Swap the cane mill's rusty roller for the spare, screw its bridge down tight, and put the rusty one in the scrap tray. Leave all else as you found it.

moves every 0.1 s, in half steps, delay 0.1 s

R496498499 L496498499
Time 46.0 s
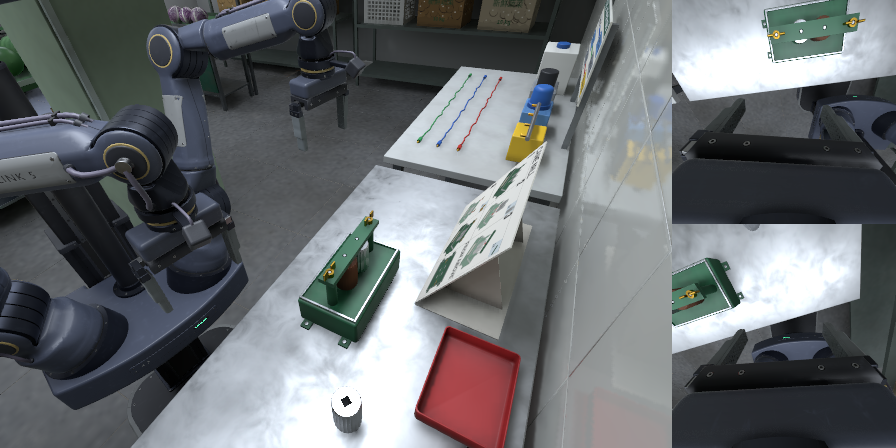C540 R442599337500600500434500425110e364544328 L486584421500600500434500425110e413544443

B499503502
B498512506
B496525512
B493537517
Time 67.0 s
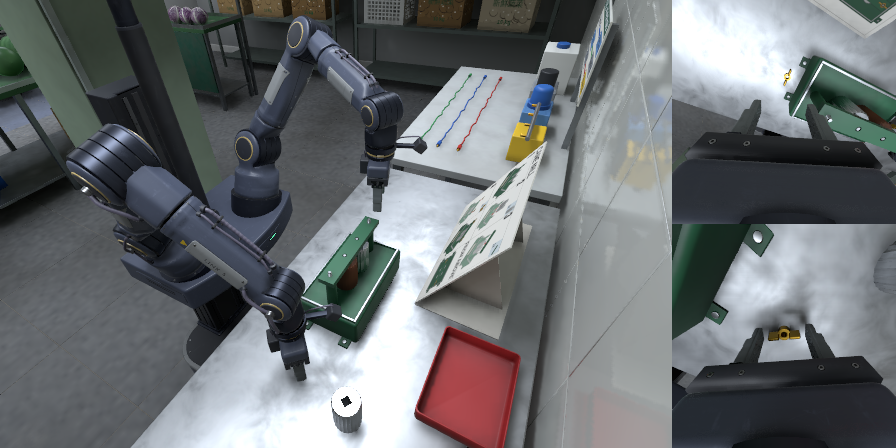C540 R468674343500600500528500404060e416559359 L516632427500600500482500402065e476553491

R499480502 L498464501500502500500
R499470502501498498500 L497458497498514499500
R498466501500496500500 L494466492500528500500
R499464502500490500500 L490476485500536500500
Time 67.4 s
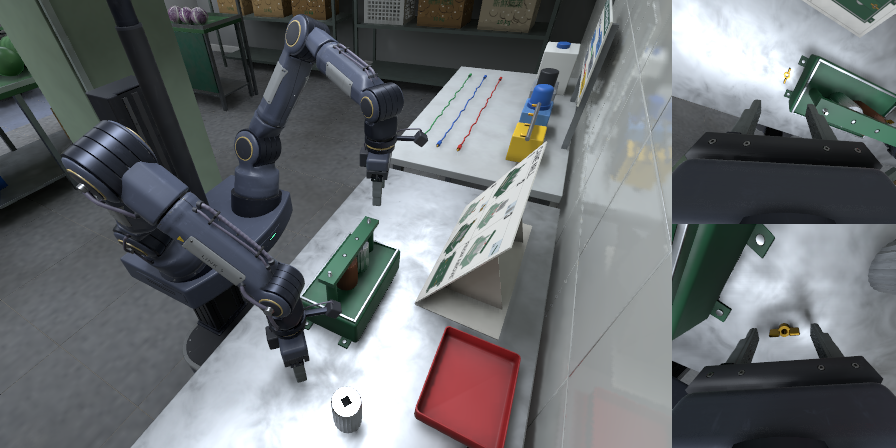C540 R468670343500600500528500404076e414557359 L516627427500600500478500402065e475553492

R501464502500486500500 L487484478500538500500
R501464502500484500500 L486492474500536500500
R503462505500484500500 L485496471501536498500
R502462507500482500500 L483500471501538498500
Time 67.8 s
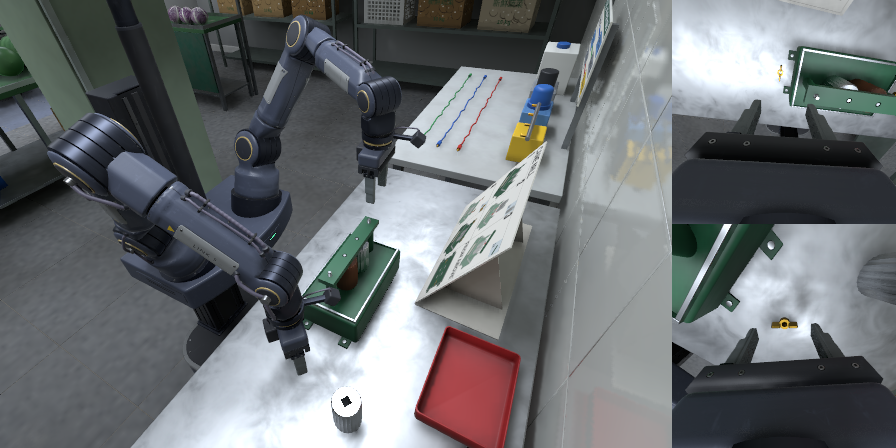C540 R469663344500600500536500407076e410555361 L514623423499600500454500411065e475553490

R502464507500482500500 L482502473500538500500
R504464507500482500500 L484502473500538500500
R506464508500484500500 L485502471498538499500
R506464508500484500500 L485504471498538499500
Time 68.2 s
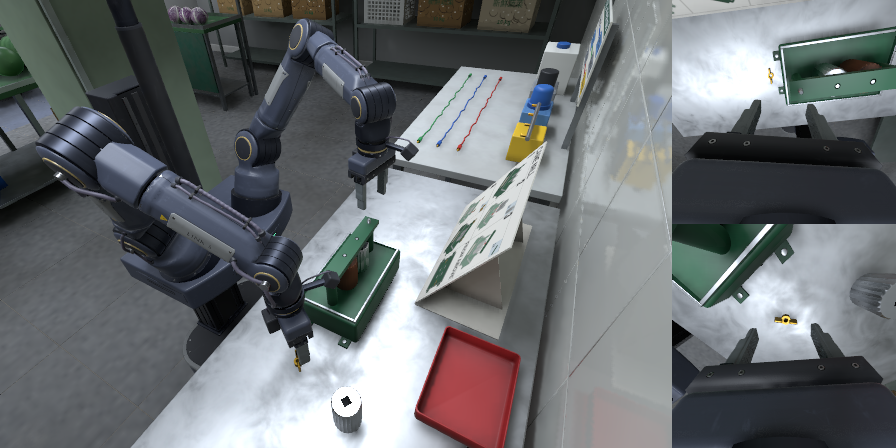C540 R470656345500600500548500412076e406553362 L511624417500600500431500427065e477554487

R508466510500482500500 L484504473500536500500
R508464510500482500500 L484504473500536500500
R508464510500484500500 L483504471500538500492
R507466512500484500500 L483504471500538500500
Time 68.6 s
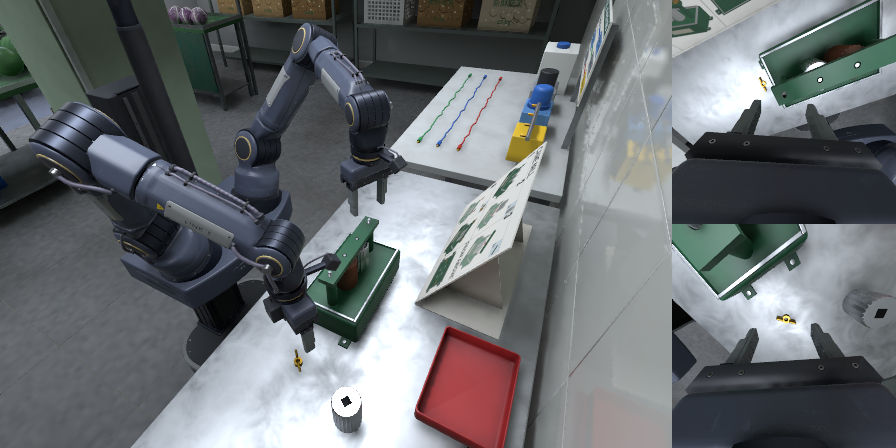C540 R471649346500600500558500419076e404552363 L508625410500600500415500448065e479556483

R507466512500482500500 L483504471500538500500
R507466512500482500500 L484504473500538500500
R509466513500482500500 L484504473500538500500e515516481
R511466513500484500500 L484502473498536499500
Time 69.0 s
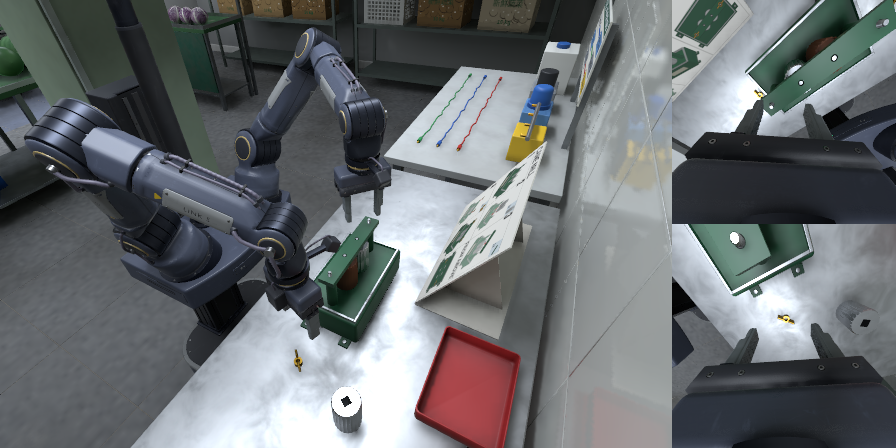C540 R473642349500600500568500427076e403551364 L505626404500600500404500473057e481558478

R509466513500484500500 L484504473498536499500
R509464513500484500500 L485504471500538500500
R508466510500482500500 L484506473500538500500
R510468511500482500500 L484508473500538500500
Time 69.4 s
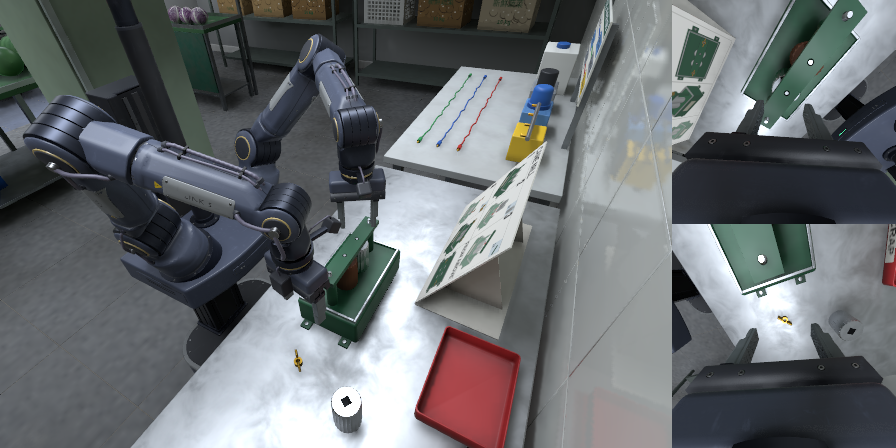C540 R475635351500600500576500435076e402550365 L502627398500600500400500500057e484561474

R507468512500484500500 L484510473500536500500
R507470512500484500500 L488512476499536498500
R507474512500484500500 L487518478498538499500
R506478510500486500500 L490522485500538500500
